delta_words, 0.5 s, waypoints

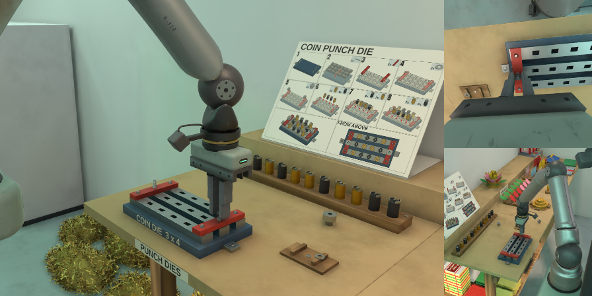R 1 338 720, 0 100 0, -69 0 73, 15. Base. Camera 405, 0 29 96, 100 -1 0

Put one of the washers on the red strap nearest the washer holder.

R down 9 near 1 close 14 B500500500
